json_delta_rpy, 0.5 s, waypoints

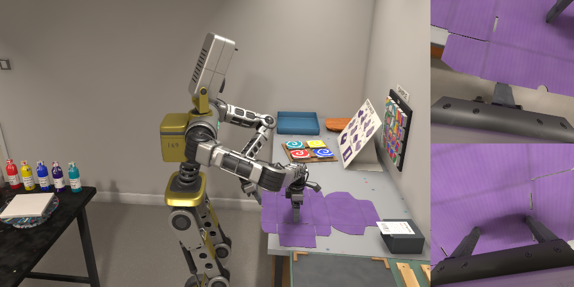R 437 -104 15, 0 0 -100, -5 -100 0, 99. L 295 24 -13, 45 -3 -89, -6 -100 0, 0. Base. Camera 219 -1530 961, -7 91 -40, 100 7 -3

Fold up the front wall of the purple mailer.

{"right": {"position": {"x": 0.5, "y": -1.8, "z": -14.9}, "rotation": {"roll": -0.9, "pitch": 0.2, "yaw": 0.0}, "grip": 0.91}, "left": {"position": {"x": 16.7, "y": -1.0, "z": 41.1}, "rotation": {"roll": -0.4, "pitch": -8.4, "yaw": 0.0}}}
